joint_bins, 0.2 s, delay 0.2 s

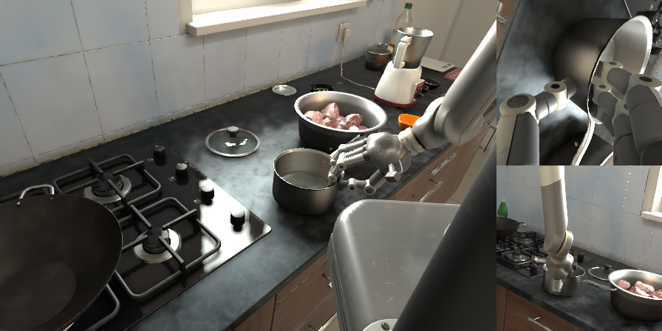R joints 28 45 13 126 59 41 -171, 497 66 73, 16 64 -75, 18 72 66, 0, tips 0 -15 173, 30 15 177, 0 8 177, -30 18 177. Torso joints 883. Camera -184 291 586, 81 1 -58, 5 -100 4

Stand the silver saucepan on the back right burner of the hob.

145 127 146 140 132 112 126 0 128 128 128 128 128 128 128 128 128 128 128 128 128
